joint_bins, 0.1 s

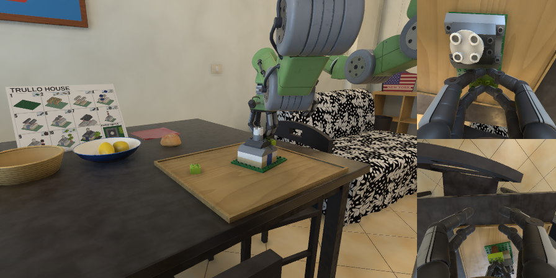R joints 20 -13 70 54 121 146 -77, 478 -339 150, 0 0 -100, -100 2 0, 45, tips 18 -30 146, 18 30 147, -18 30 146, -18 -30 147. L joints -38 10 28 71 126 140 -4, 450 -86 90, 1 -1 -100, 98 22 1, 0, tips 19 8 146, 18 -8 146, -18 -8 148, -18 4 146. Torso joints 702. Base. Camera -137 540 303, 80 -54 -26, -56 -83 -1

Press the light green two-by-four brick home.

128 128 128 128 128 128 128 90 128 128 128 128 128 128 128 128 128 128 128 128 128 126 134 127 122 136 122 0 128 128 128 128 128 128 128 131 124 128 134 128 128 128 128 128
